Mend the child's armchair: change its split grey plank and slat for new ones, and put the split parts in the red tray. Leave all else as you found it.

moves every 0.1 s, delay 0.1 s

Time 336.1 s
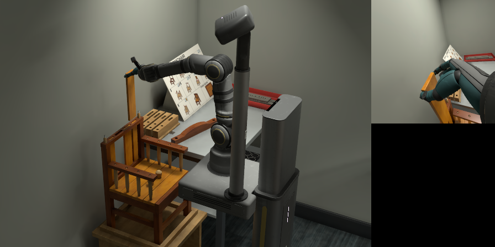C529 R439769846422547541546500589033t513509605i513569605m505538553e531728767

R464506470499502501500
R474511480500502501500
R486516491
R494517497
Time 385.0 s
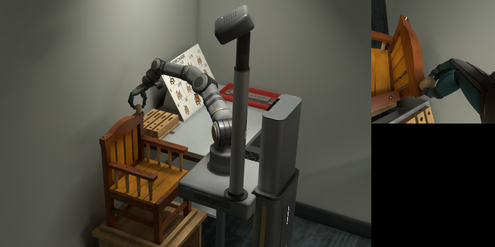C529 R445821872500600500401500487025t512519604i518557605m503557605e521770819

R500500499500556500500t502511498
R500501499500559500500t502512497i500492498
R500501499500560500500
R500500500500560500500
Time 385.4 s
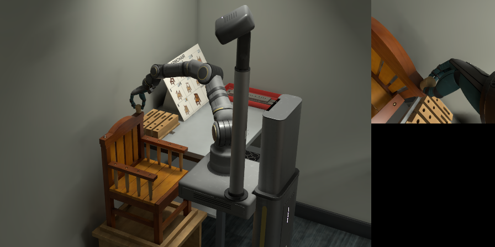C529 R445822872501600499411501545023t511521604i518557605m503556605e524753810

R500500500500561500500i499491498
R500499500501561500500
R500499500501561499500
R499499500501561498500
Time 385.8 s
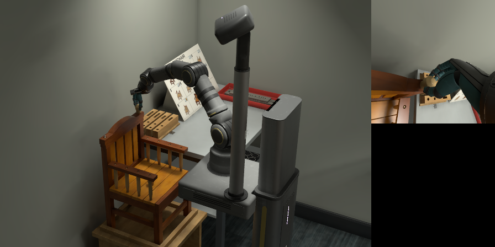C529 R446822872499600498465501594023t512521604i518557606m503557605e507748794

R499499501501561498500
R499499500501557499500
R500499499501540499500
hold
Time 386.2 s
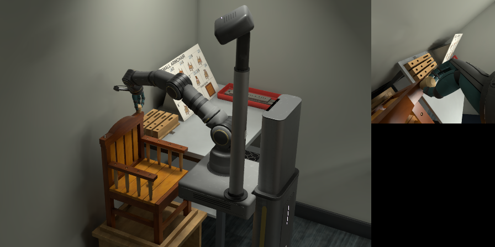C529 R445821872499600499537501593024t512520604i518556606m503556605e493761792

R500499499
hold
hold
R500499499500498500500t502509498i500493498
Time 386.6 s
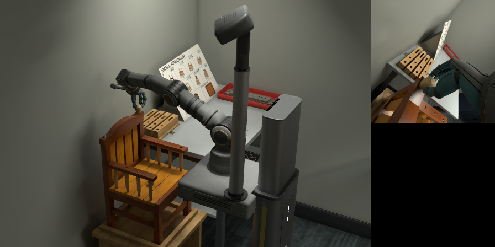C529 R445821872500600500552500585023t512521604i518557606m503556605e491767794

R500499500500493500500t501503500i500498500m500499500
R500499500500475500500t500499500i500501500m500501500
R500499500500456500500t500499500i500501500m500502500
R500499499500442500500t500498500i500502500m500502500
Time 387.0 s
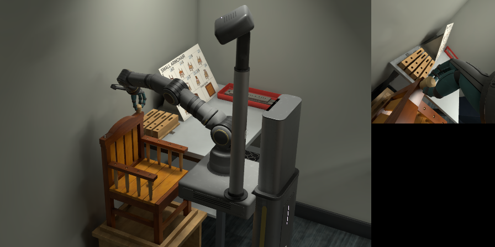C529 R445821872500600500544500590025t512520605i518558606m503557605e492764792

R501500499499438500500t499498500i500502500m500502500e543459507
R501501499499437501500i500502500
R500500500499436501500t500499500
R500499500500436501500
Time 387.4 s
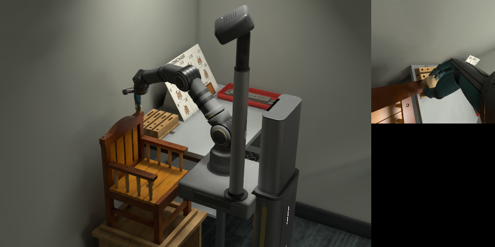C529 R445822871501600499473501596030t512518605i518560606m503559605e505749793

R500498501500436501500
R500497502500437502500
R500496502499438502500
R501497502499442502500i500501500
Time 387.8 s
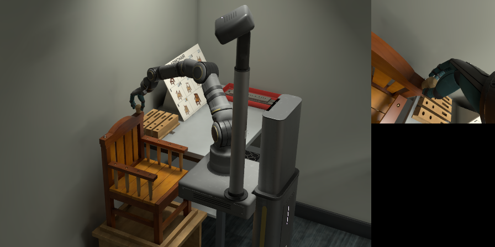C529 R445822871502600500413502550031t512517605i518561606m503560605e522752808

R501498502499447502500t500501500m500501500
R502500502499457501500
R502501501499474501500
hold
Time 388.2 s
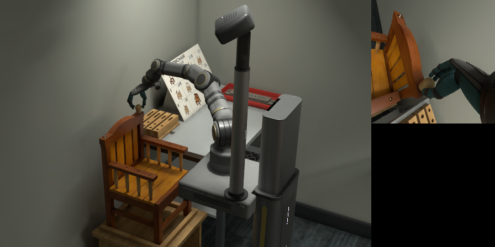C529 R445821872500600501401500486032t512517605i518562606m503560605e521770819

hold
hold
R500500500i500499500
Rt500505500i500493499m501496500
Rm501495500
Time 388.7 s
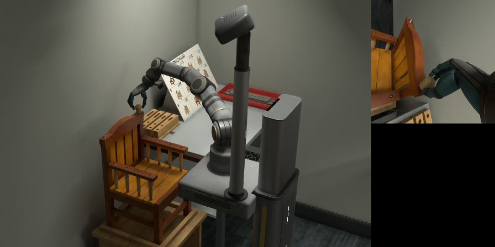C529 R445821872500600500403500477031t512518605i518562606m503561605e519774819

R500500500500502500500t500501500i500493500m500495500
R500500500500504500500i500499500m500495500
R500500500500506500500t501504499i499498499m500500499
R501501500500509500500t501510498i499496498m500499499
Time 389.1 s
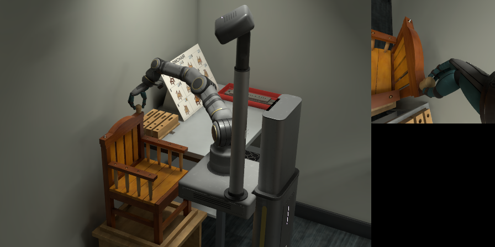C529 R445821872500600500402500479026t512518605i518557606m503556606e519773819

R500500500500518500500t501514497i499493498m500498499
R500500500500534500500t502514497m500497499
R499500500500549500500i500492498m500496499
R500500500500558500500i500493498
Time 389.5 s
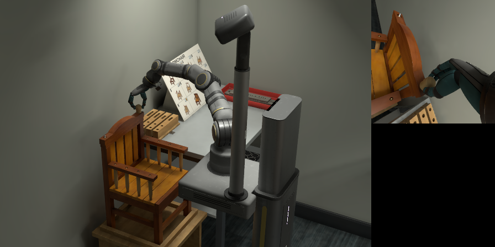C529 R445822872500600500400500500024t512520604i518556605m503556605e524765818

R500501499500560500500
R500501500500560500500
R500501500500560500500
R500500500500561500500
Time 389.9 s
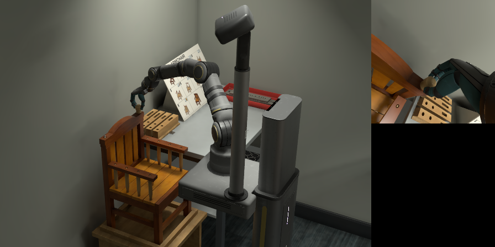C529 R445822872500600499424501565023t511521604i518557605m503557605e519749804

R500499500501561499500e450509465
R500499500501561499500
R500499501501561498500
R499499501501561498500
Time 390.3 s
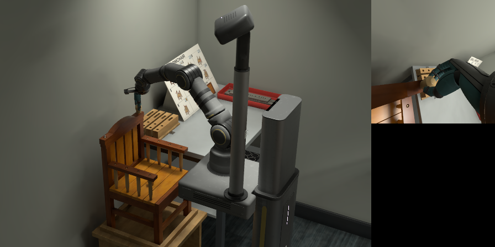C529 R445822872499600499488501599023t512521604i518557605m503557605e502750792

R499499500501553499500
R499499499501533499500
hold
R500499499500503500500
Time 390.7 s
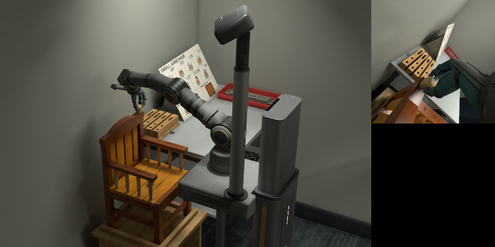C529 R445822872499600500550500587023t512521604i518557605m503556605e491766794

hold
R500499500500500500500
hold
hold
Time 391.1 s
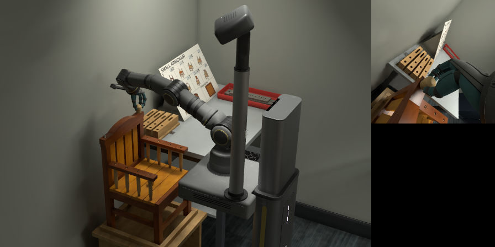C529 R445822872499600500552500585023t512521604i518557605m503557605e491767794

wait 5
R500498500500498500500t502507499i499495499m500497499
R500498500500493500500t500501500i500499500m500499500
R500498500500475500500t500499500i500501500m500501500
R501499500500456500500t500499500i500502500m500502500
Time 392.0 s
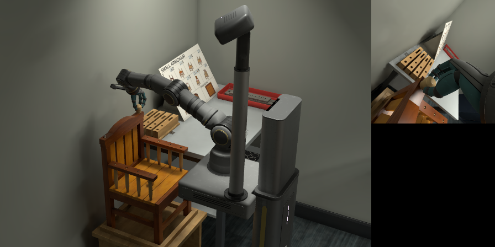C529 R445821872500600500550500587024t512521605i518557605m503557605e491766794

R501499499500442500500t500498500i500502500m500503500
R502500499500438500500i500503500
R501501500499437500500i500502500
R500501500499437501500i500501500m500501500
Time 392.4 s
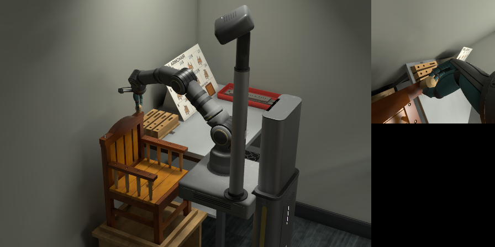C529 R445821872500600500492500600029t512518605i518560605m503560606e500751791

R500500501499436501500i500499500
R500498501500436501500i500499500
R500497502500436502500
R500496502499438502500t501500500
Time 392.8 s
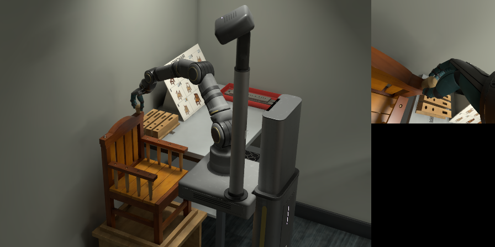C529 R445822871502600500424502565030t512518605i518560605m503560606e518749804

R501497502499442502500
R501498502499447502500
R501500501499457501500
R502501501499474501500
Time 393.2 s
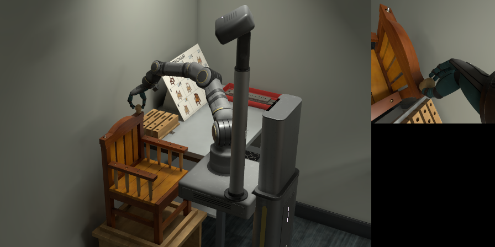C529 R445821872501600501400501499031t513517605i518560605m503560606e523765817

R502501500499489500500
Rt499502499
hold
Rt500501500
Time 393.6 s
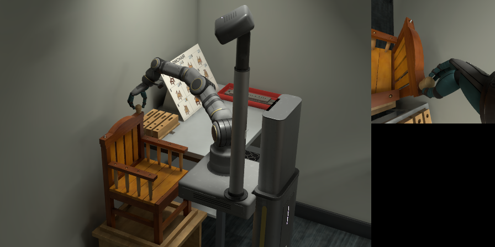C529 R445821872500600500403500476030t513518605i518560605m503560606e518774819

Rt500499500
R500500500t500501500i500498500m501497500
R500501500t500505500i500495500m501494500
R500501500500501500500
R500501500500503500500t500499500i500495500m500494500
R500501500500505500500t500502499i499498499m500499499
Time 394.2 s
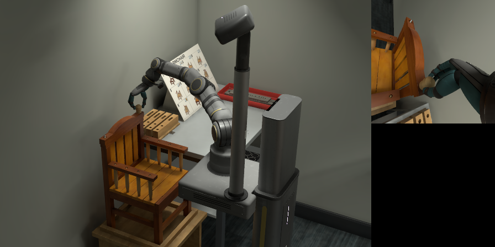C529 R445821872500600500403500477025t512519605i518557606m504556606e518774819

R500501500500508500500t501507499i499496499m500498499
R501501500500512500500t501513497i499494498m500497498
R500500500500526500500t502514497i500493498
R500500500500542500500m500496498e520457485
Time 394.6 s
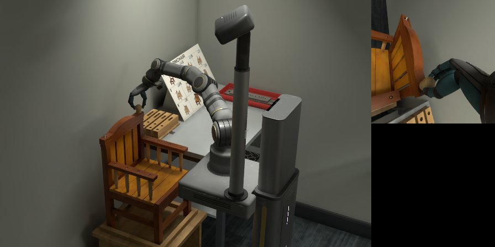C529 R445822872500600500401500485024t512520604i518556605m504556605e521770819

R500500499500555500500
R500501499500559500500m500496499
R500501499500560500500
R500501500500560500500
